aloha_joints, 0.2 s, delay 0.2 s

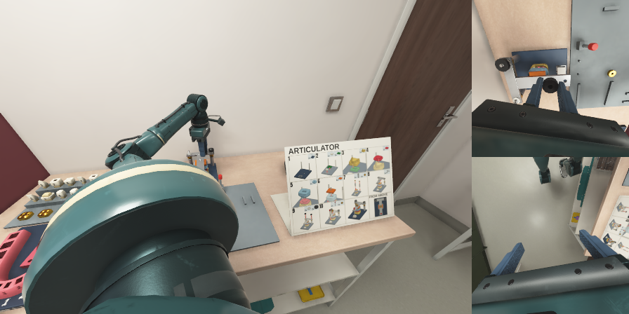R joints 137 37 -105 100 -51 98 -119, 389 -148 372, 0 0 -100, 0 100 0, 110. L joints -41 72 65 83 73 -110 119, 253 665 162, 0 -1 -100, -59 -81 1, 29. Torso joints 423. Base. Head 60 32. Camera 74 77 512, 42 73 -53, 86 -50 0
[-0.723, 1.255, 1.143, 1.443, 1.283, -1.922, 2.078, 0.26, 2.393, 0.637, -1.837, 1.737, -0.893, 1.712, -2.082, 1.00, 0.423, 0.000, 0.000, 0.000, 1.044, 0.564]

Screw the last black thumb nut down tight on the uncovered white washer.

[-0.685, 1.403, 1.101, 0.934, 1.215, -1.816, 2.132, 0.19, 2.392, 0.637, -1.837, 1.738, -0.894, 1.710, -2.082, 1.00, 0.424, 0.000, 0.000, 0.000, 1.042, 0.564]
